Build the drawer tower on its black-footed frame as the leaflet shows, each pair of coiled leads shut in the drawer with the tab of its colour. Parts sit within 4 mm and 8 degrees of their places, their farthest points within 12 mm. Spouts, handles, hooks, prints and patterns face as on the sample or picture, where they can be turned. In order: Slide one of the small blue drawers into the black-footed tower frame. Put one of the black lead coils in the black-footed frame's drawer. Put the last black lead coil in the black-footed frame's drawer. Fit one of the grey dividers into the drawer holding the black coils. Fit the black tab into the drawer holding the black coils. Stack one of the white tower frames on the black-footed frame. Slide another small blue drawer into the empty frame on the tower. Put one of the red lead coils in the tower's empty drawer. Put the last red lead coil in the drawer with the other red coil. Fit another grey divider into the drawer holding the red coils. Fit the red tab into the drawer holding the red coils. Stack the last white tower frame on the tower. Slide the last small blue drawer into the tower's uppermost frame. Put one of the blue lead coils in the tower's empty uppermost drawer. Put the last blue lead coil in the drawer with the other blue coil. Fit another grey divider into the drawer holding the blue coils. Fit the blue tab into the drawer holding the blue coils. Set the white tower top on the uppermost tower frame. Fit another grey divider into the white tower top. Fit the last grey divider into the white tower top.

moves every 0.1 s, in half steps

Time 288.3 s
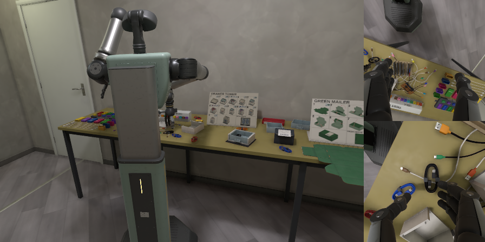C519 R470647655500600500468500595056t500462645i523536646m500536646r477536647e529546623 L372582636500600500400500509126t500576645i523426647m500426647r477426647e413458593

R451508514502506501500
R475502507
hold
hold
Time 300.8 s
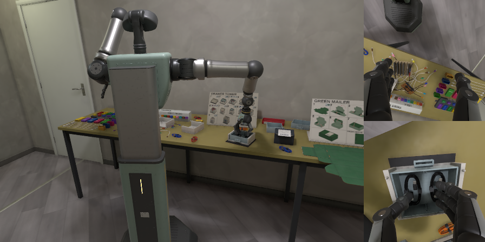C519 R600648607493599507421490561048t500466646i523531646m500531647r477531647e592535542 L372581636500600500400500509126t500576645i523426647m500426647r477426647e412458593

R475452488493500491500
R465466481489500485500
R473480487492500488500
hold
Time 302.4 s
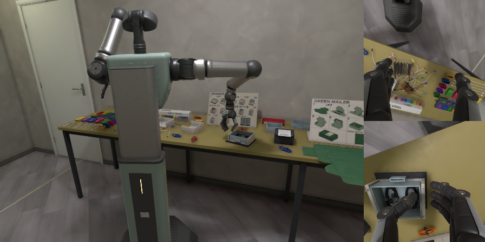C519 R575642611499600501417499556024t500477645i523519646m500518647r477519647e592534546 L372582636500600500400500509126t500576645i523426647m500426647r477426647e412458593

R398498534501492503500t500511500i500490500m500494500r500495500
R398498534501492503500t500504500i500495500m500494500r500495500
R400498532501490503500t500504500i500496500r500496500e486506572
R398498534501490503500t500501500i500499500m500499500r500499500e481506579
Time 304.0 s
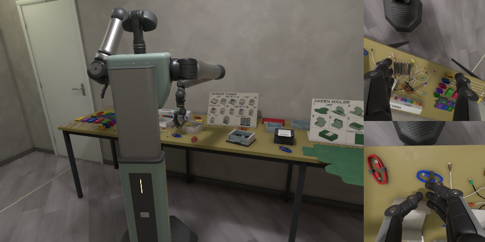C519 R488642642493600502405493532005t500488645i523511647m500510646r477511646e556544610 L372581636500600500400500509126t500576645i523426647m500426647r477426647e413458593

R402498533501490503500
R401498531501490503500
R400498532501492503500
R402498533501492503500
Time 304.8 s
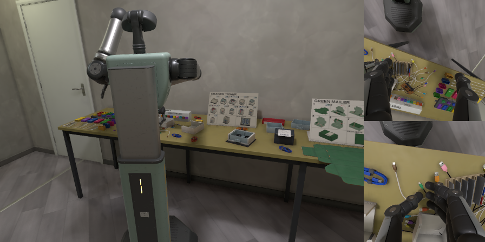C519 R448642656490599502402490519005t500488645i523511647m500510646r477511646e519546625 L372582636500600500400500509126t500576645i523426647m500426647r477426647e413458593

R478500506e473506502
hold
hold
hold
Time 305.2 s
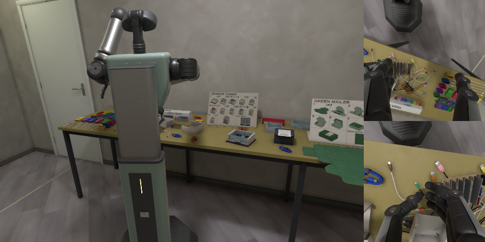C519 R447642657490599502402490519005t500488645i523511647m500510646r477511646e516546626 L372582636500600500400500509126t500576645i523426647m500426647r477426647e413457593

hold
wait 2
R503498497
hold
hold
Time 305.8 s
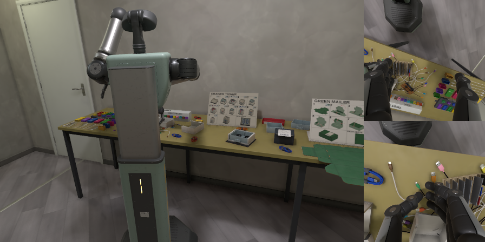C519 R447642657490599502402490519005t500488645i523511647m500510646r477511646e516546626 L372582636500600500400500509126t500576645i523426647m500426647r477426647e413457593

hold
B501503500
B504513499
B508527498
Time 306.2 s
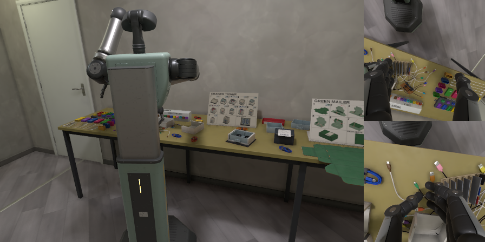C519 R445642658489599502402489519005t500488645i523511647m500510646r477511646e514546626 L370581637499600500400499509126t500576645i523426647m500426647r477426647e411457594

B512540498
B515550498
B517556497
R497500497500498500500 B517558497
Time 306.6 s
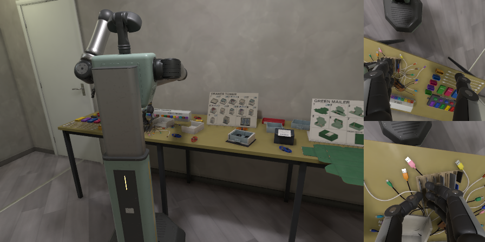C519 R423642667490600502403490520005t500488645i523511647m500510646r477511646e495546634 L348582647500600500401500510126t500576645i523426647m500426647r477426647e391458603

R503498497 B516555497
B515550497
B513541497
B509530498
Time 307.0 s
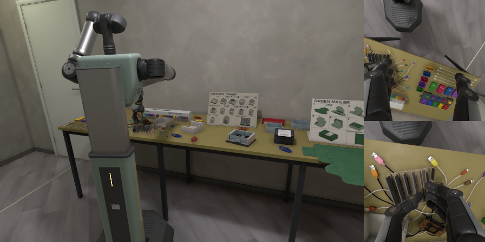C519 R405642675490599502403490520005t500488645i523511647m500510646r477511646e476546642 L329582655500600500401500511126t500576645i523426647m500426647r477426647e372457611

B505516499
hold
R507496494
hold
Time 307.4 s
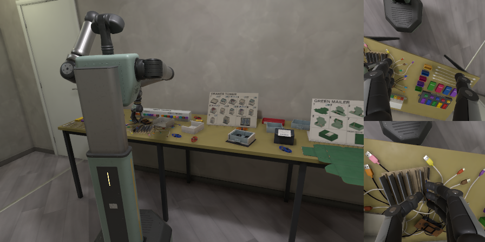C519 R404642676490599502403489520005t500488645i523511647m500510646r477511646e473546643 L328581656500600500401500511126t500576645i523426647m500426647r477426647e368457612

hold
hold
hold
hold
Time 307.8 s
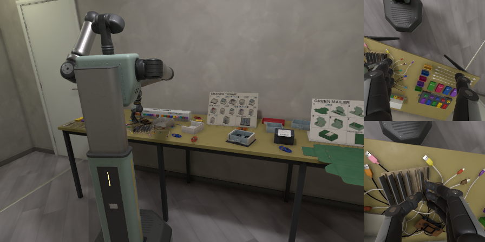C519 R403642676490599502403490520005t500488645i523511647m500510646r477511646e472546643 L327582657500600500401500511126t500576645i523426647m500426647r477426647e368457613

hold
hold
R503498497
R501502498
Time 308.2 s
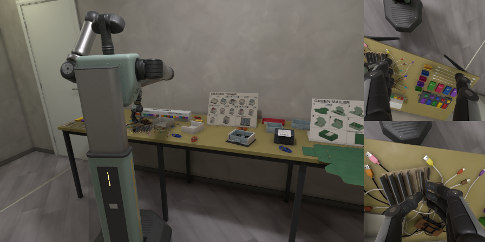C519 R403642676490599502403490520005t500488645i523511647m500510646r477511646e472546643 L328581656500600500401500511126t500576645i523426647m500426647r477426647e368457613

R503510499
R504520500
R506526500503500499500
R506526500
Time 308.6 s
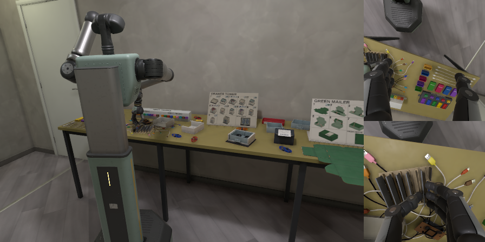C519 R404647676490599503403490520005t500488645i523511647m500510646r477511646e472548643 L328582656500600500401500511126t500576645i523426647m500426647r477426647e368457613

R506522500
R503514499
R501504498
hold
hold
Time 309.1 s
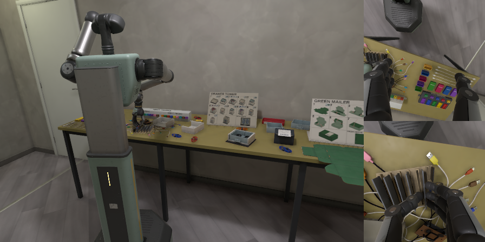C519 R405649677490599503403490520005t500488645i523511647m500510646r477511646e472550643 L328582656500600500401500511126t500576645i523426647m500426647r477426647e368457613

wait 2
R500504500502500501500
R501510503503500503500
R502512501
R502510501
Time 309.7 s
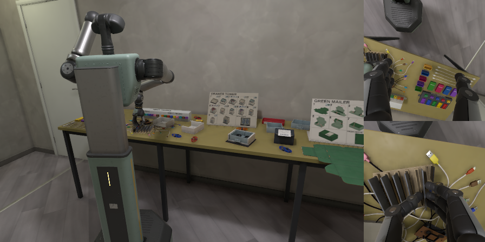C519 R405651677489599504403488520005t500488645i523511647m500510646r477511646e472552642 L328582656500600500401500511126t500576645i523426647m500426647r477426647e368457613

R501508498
R501508498501500503500
R503508497501500507500
R506504496503500510500
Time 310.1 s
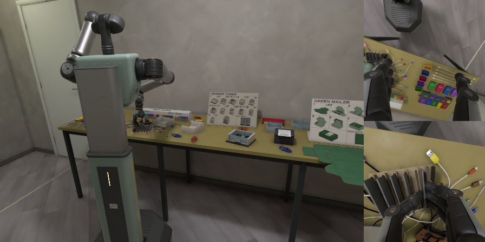C519 R405653677487599504403486520005t500488645i523511647m500510646r477511646e474553641 L328582656500600500401500511126t500576645i523426647m500426647r477426647e368457613

R504502495503500510500
R503502497
R501502498
hold
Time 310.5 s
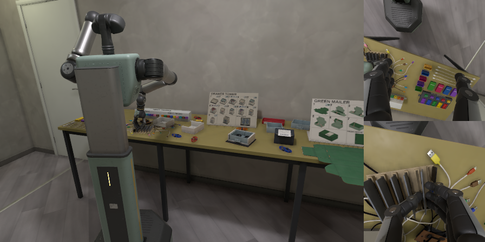C519 R405654677482598505404482520005t500488645i523511647m500510646r477511646e477554640 L328581656500600500401500511126t500576645i523426647m500426647r477426647e368457613

hold
hold
hold
hold
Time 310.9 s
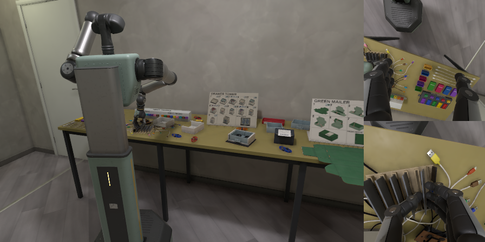C519 R405654677482598505404482520005t500488645i523511647m500510646r477511646e477554640 L328582656500600500401500511126t500576645i523426647m500426647r477426647e368457613

hold
hold
hold
hold
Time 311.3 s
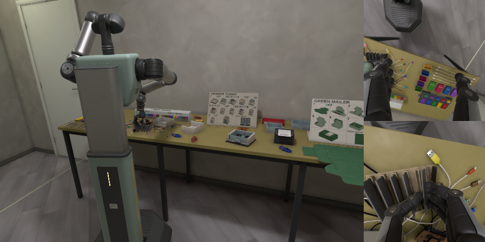C519 R405654677482598505404482520005t500488645i523511647m500510646r477511646e477554640 L328582656500600500401500511126t500576645i523426647m500426647r477426647e368457613

hold
hold
hold
hold
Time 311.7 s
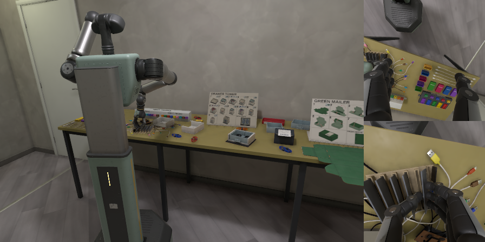C519 R405654677482598505404482520005t500488645i523511647m500510646r477511646e477554640 L328582656500600500401500511126t500576645i523426647m500426647r477426647e368457613

hold
hold
hold
hold
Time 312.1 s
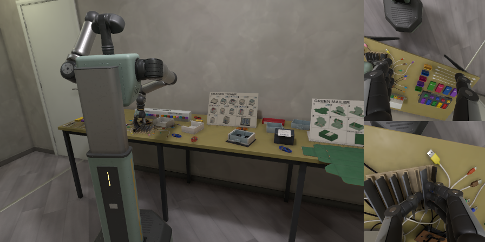C519 R405654677482598505404482520005t500488645i523511647m500510646r477511646e477554640 L328582656500600500401500511126t500576645i523426647m500426647r477426647e368457613

R499500497
R499502497
R499502497
hold
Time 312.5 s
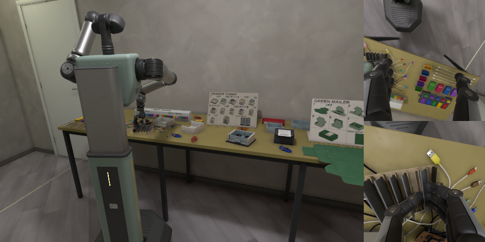C519 R405655677483598505404482520005t500488645i523511647m500510646r477511646e477555640 L328582656500600500401500511126t500576645i523426647m500426647r477426647e368457613

hold
Rt500502500i500498500m500499500r500499500
Rt500505500i500495500m500495500r500496500
Rt500505500
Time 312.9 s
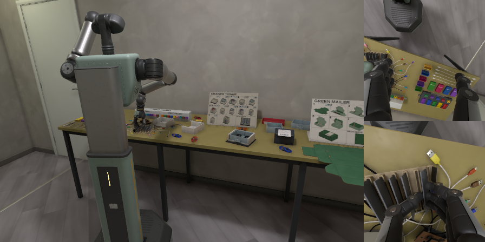C519 R405655677483598505404482520003t500489645i523509647m500509647r477510646e477555640 L328582656500600500401500511126t500576645i523426647m500426647r477426647e368457613

Rt500501500i500495500m500498500r500500501
Rt500510495i500496498m500496498r500496498
R501500498t500520488i500491495m500491495r500490495
R501498498t500527483i500487493m500486493r500486493
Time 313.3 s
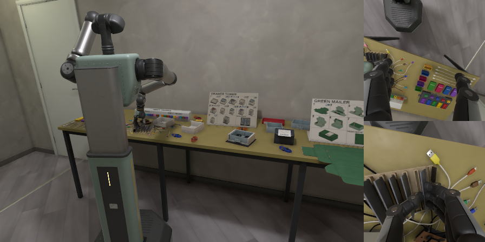C519 R405655677482598505404482520000t500491645i523507647m500508646r477509646e477555640 L328582656500600500401500511126t500576645i523426647m500426647r477426647e368457613

R503492499
R503484497i500487494r500486494
R503474497t500523486i500486493m500486493
R503466499t500523487r500486493
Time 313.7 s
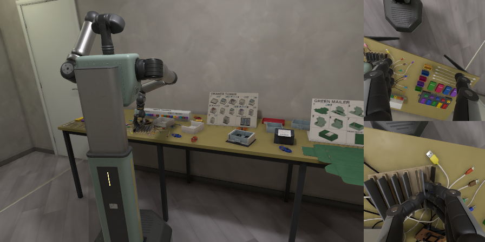C519 R405652677483598505404482520000t500493643i523507646m500508646r477508646e478553641 L328582656500600500401500511126t500576645i523426647m500426647r477426647e368457613

R503464499
R503464497
R503470499
R501478498
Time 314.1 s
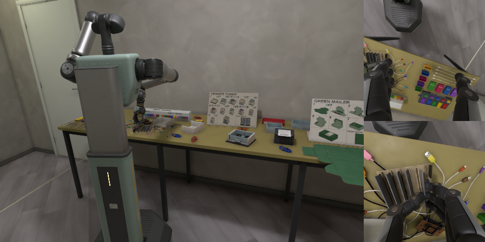C519 R406645677482598505404482520000t500493643i523507646m500508646r477508646e480550641 L328582656500600500401500511126t500576645i523426647m500426647r477426647e368457613

Re501488503
R501496498
hold
hold
hold
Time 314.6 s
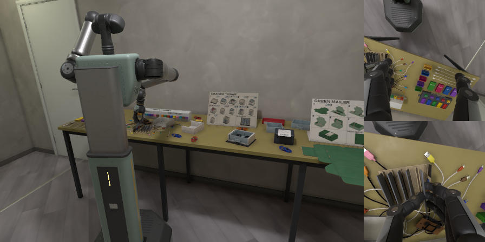C519 R406644677483598505404482520000t500493643i523507646m500508646r477508646e480548641 L328582656500600500401500511126t500576645i523426647m500426647r477426647e368457613

R519496491
R539492484499502502500
R564488475499504502500t500522488m500485493r500485493
R585486466500506500500e583486471
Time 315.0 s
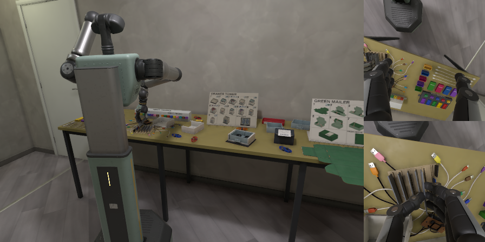C519 R413642674482598505404481521000t500493643i523507646m500508646r477508646e489548639 L328582656500600500401500511126t500576645i523426647m500426647r477426647e368457613

R598484462500508500500e591480464
R600484461500508500500
R598484462500506500500
R600484463499506497500
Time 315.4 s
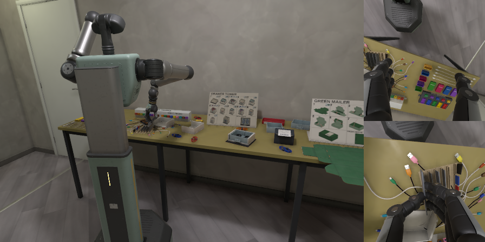C519 R435639666482598507405481526000t500493643i523507646m500508646r477508646e509544629 L328581656500600500401500511126t500576645i523426647m500426647r477426647e368458613

R600482463499508497500
R598482462500508500500
R598484460500508500500e571480428
R598486460498506499500e565476425
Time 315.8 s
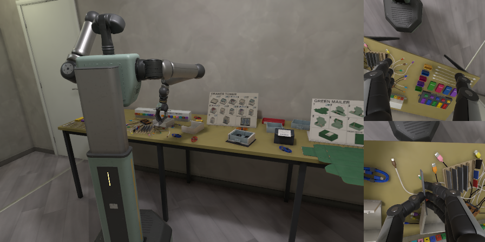C519 R456636658483598508407481532000t500493643i523507646m500508646r477508646e526541613 L328581656500600500401500511126t500576645i523426647m500426647r477426647e368458613

R598490460498506499500
R598492462498508499500
R600494461501508498500
R598494462501506498500
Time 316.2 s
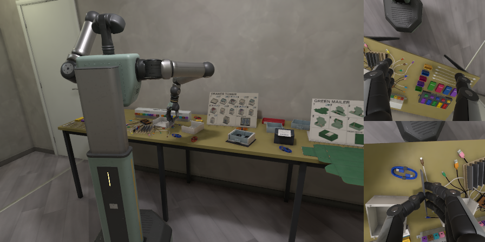C519 R478634650484598508409482537000t500493643i523507646m500508646r477508646e538537594 L328581656500600500401500511126t500576645i523426647m500426647r477426647e368457613

R598496460498506499500
R598498462498508499500
R598498462501508498500
R598498462501508498500
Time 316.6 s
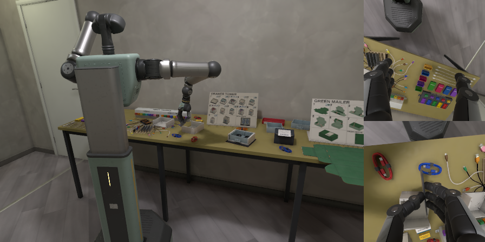C519 R500634642484598509411482541000t500493643i523507646m500508646r477508646e544535575 L328581656500600500401500511126t500576645i523426647m500426647r477426647e367458613

R598498462499508497500
R598498462498506499500
R600498463500506500500
R598498462501508498500t500521488i500485492m500485492
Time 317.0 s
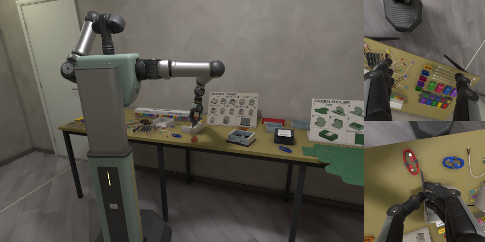C519 R522634634485598509413482546000t500493643i523507646m500508646r477508646e546533561 L328581656500600500401500511126t500576645i523426647m500426647r477426647e367458613

R598500460501508498500
R598502460501508498500
R598504460499508497500
R598504462499508497500
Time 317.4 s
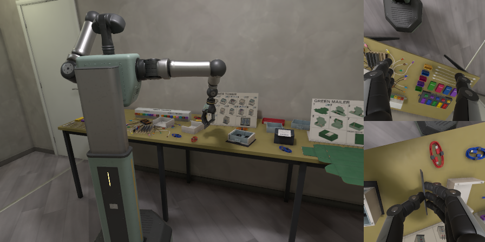C519 R544635626486599510416483551000t500493643i523507646m500507646r477508646e545532552 L328581656500600500401500511126t500576645i523426647m500426647r477426647e367458613

R600504463500508500500
R600504463500506500500
R598506460499506497500
R598506460499508497500
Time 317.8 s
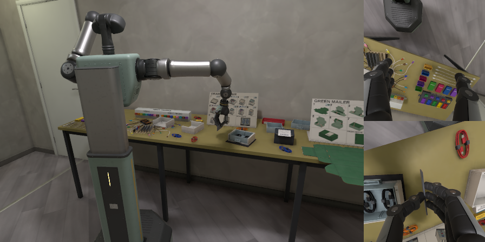C519 R566637618487599511419483556000t500493643i523507646m500507646r477508646e545531550 L328581656500600500401500511126t500576645i523426647m500426647r477426647e367458613

R598506462501508498500
R596506462501508498500
R593504463499506497500
R588504465499506497500
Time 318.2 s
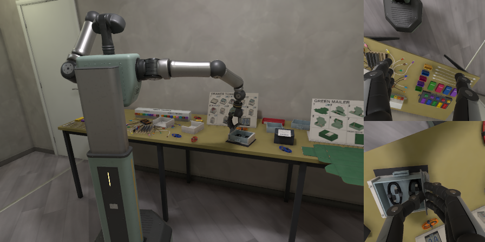C519 R587638610488599511422483560000t500493643i523507646m500507646r477508646e546534556 L328581656500600500401500511126t500576645i523426647m500426647r477426647e367458613

R570504472
R548502479500504500500t500520489r500484492e497514549
R524498488
hold
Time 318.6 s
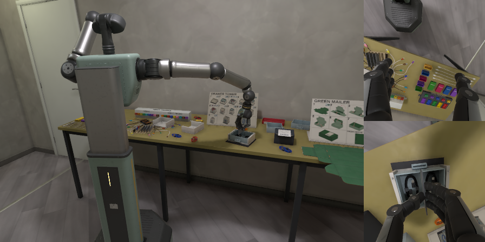C519 R598639606488598512424483562000t500493643i523507646m500507646r477508646e545536565 L328581656500600500401500511126t500576645i523426647m500426647r477426647e367457613

R497498497499500497500
hold
hold
hold
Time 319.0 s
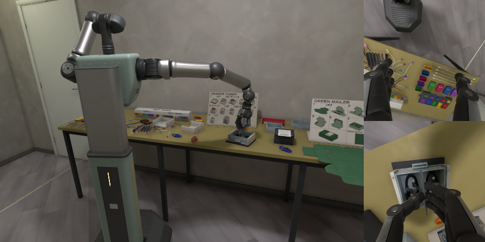C519 R599639605489599511423484562000t500493643i523507646m500507646r477508646e545536564 L328581656500600500401500511126t500576645i523426647m500426647r477426647e367457613

hold
hold
R494496498
R492496499
hold
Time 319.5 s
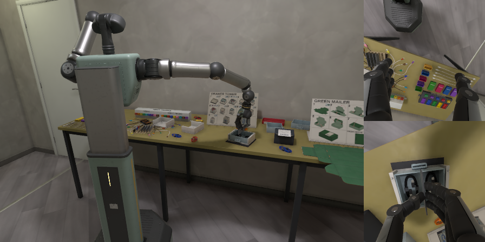C519 R598639606489599511423484562000t500493643i523507646m500507646r477508646e545536564 L328581656500600500401500511126t500576645i523426647m500426647r477426647e367457613

hold
hold
R499502502
R501508507
R503510510500502500500
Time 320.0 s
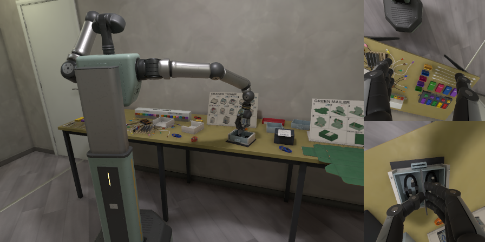C519 R598640606489599511423484562000t500493643i523507646m500507646r477508646e545537566 L328581656500600500401500511126t500576645i523426647m500426647r477426647e367457613

R501508507
R499504502
R498500499
hold
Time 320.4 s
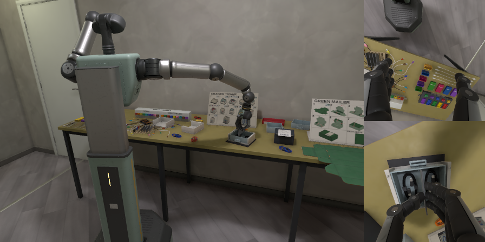C519 R599642608488599511424484563000t500493643i523507646m500507646r477508646e545538568 L328581656500600500401500511126t500576645i523426647m500426647r477426647e367457613

hold
Rt500519490i500484492m500484492
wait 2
R501500498
R501504498503498499500
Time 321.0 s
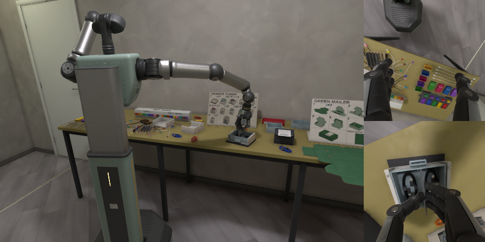C519 R599642608488599512424484563000t500493644i523507646m500507646r477508646e545539569 L328581656500600500401500511126t500576645i523426647m500426647r477426647e367457613

R501506498
R499506497
hold
hold
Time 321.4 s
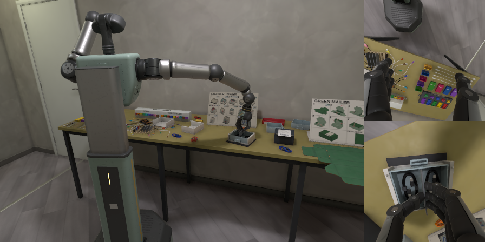C519 R600644608489599512423483562000t500493644i523507646m500507646r477508646e545539569 L328581656500600500401500511126t500576645i523426647m500426647r477426647e367457613

R496498498
hold
hold
R496502498
R496506498499500497500
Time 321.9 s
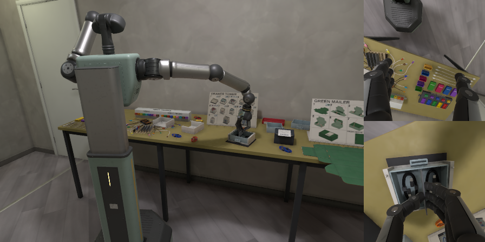C519 R600644608489599512423483562000t500493644i523507646m500507646r477508646e545539569 L328581656500600500401500511126t500576645i523426647m500426647r477426647e367457613

R496508498
R496508498
hold
hold
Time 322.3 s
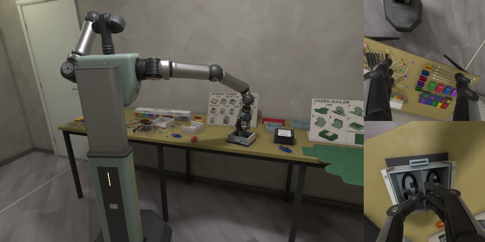C519 R599646608490599512423485562000t500493644i523507646m500507646r477508646e545540569 L328581656500600500401500511126t500576645i523426647m500426647r477426647e367457613

hold
hold
Rt500519491r500483491
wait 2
R496508498
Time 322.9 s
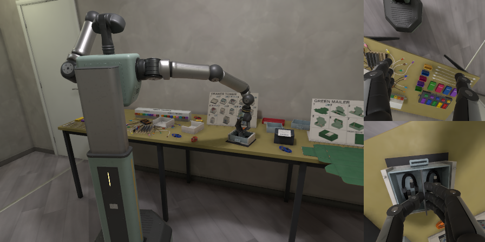C519 R599646608490599512423485562000t500493644i523506646m500507646r477508646e545540569 L328581656500600500401500511126t500576645i523426647m500426647r477426647e367457613

R496518498499500502500
R496524498
R494524498
R494520498
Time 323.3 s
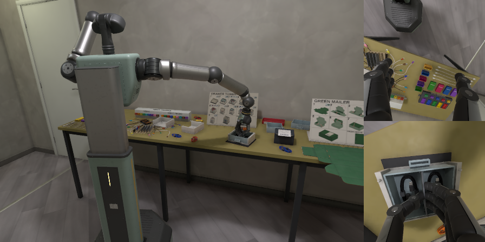C519 R599651608489599511423484562000t500493644i523506646m500507646r477507646e544543571 L328581656500600500401500511126t500576645i523426647m500426647r477426647e367457613

R497514497
hold
hold
R496502498
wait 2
R496500498t500510496i500492496m500492496r500492496
